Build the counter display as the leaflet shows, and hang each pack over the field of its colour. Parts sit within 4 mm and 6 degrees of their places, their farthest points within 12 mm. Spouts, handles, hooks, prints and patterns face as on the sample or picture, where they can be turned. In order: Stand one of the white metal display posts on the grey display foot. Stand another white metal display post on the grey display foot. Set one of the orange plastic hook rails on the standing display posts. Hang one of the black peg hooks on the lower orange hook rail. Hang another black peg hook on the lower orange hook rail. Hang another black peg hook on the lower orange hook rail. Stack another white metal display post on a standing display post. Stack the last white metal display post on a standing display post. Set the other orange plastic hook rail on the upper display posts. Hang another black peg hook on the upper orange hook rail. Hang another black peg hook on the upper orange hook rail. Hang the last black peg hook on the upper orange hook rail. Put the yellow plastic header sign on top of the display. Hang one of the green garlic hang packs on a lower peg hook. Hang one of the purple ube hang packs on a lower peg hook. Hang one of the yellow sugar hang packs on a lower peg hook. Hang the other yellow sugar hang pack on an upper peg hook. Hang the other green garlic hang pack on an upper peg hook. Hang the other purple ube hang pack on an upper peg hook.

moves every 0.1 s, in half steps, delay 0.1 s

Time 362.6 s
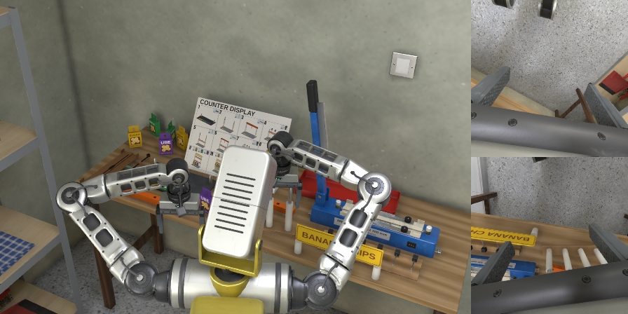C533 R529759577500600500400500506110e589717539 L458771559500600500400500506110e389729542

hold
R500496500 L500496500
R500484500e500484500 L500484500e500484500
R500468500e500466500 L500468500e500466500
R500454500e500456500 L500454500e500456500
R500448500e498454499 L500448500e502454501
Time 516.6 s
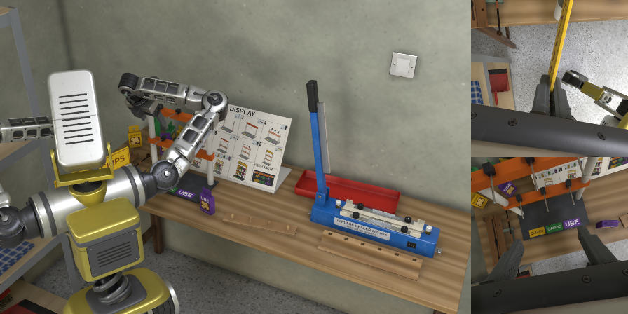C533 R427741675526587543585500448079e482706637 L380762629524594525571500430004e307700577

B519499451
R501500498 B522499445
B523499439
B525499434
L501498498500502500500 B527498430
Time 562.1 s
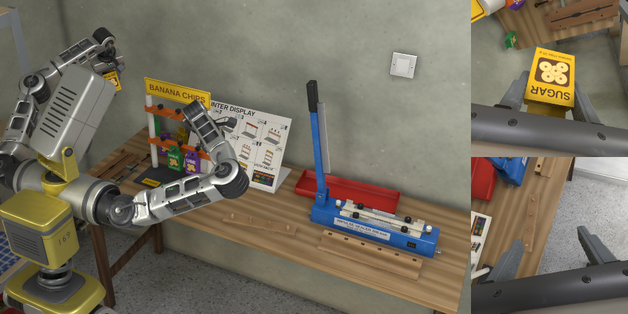C533 R495741605550587503505500400079e495706538 L378722718490591540415513449055e333697651

hold
hold
hold
hold
hold
L513512487501492494500
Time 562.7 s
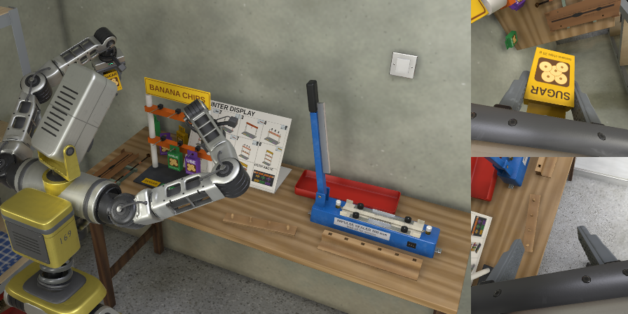C533 R496741606550587502505500400079e495706538 L378722719490591540415512449055e333698651

L531526473502484487500
L550542458503474481500
L565556445504466475500
L571566439503460472500
L569570438504462473500
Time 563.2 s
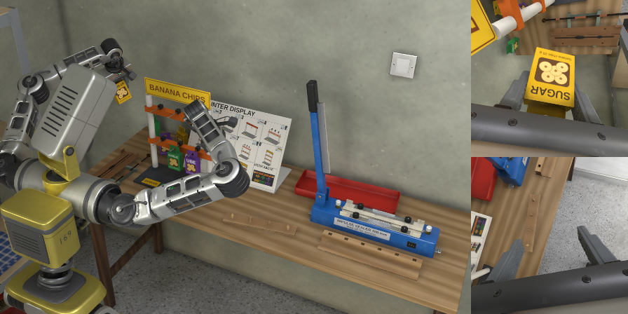C533 R496741605550587502505500400079e495706538 L388731710495591540428525435055e331699653

L562578439512486486500
L553584444518514500500
L544590448524536514500
L536596451528550525500
L532598453530558529500e525512504
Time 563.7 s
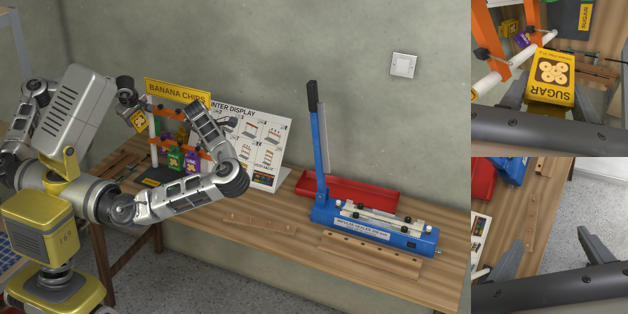C533 R496741606550587502505500400079e495706538 L405756692502584555427539443055e333705655

L531598455530560529500
L527596464531560531500
L524594478529560532500
L517582502513560529500
L505570525495558529500
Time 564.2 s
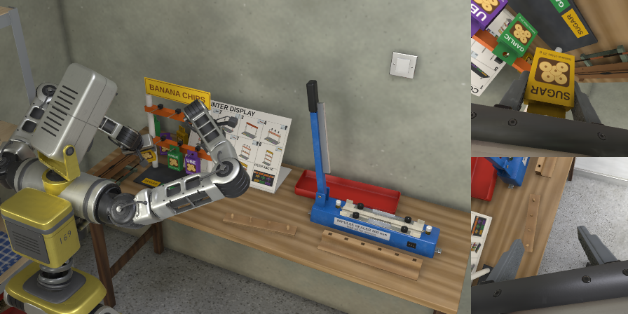C533 R496741605550587502505500400079e495706538 L413783683517568571402520504055e341712657

L494556548485552530500
L488544559479546528500e462526513
L489528553483536521500e470528512
L492516538488524514500
L495508520494512508500
